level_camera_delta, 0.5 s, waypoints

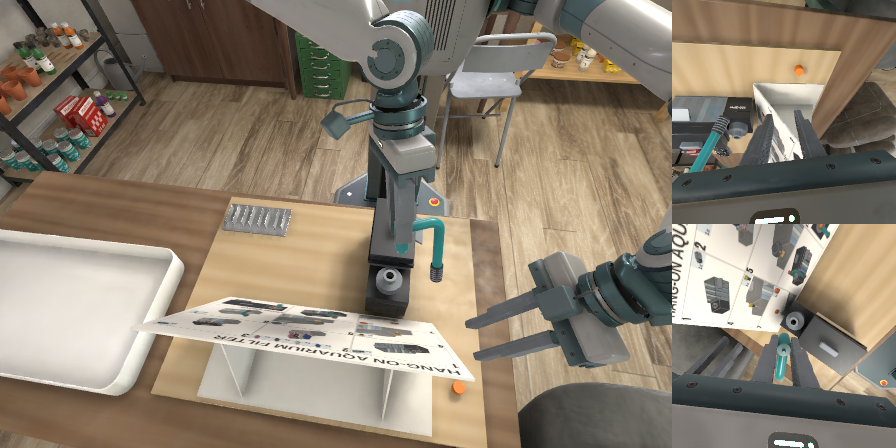R 80 455 298, 9 95 -31, -20 32 93, 21. L 192 533 150, -56 83 -2, 5 1 -100, 36. Base. Camera 696, -4 82 57, 100 5 0

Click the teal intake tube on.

R492533484531537503479 L494589457500465495500 B500500500
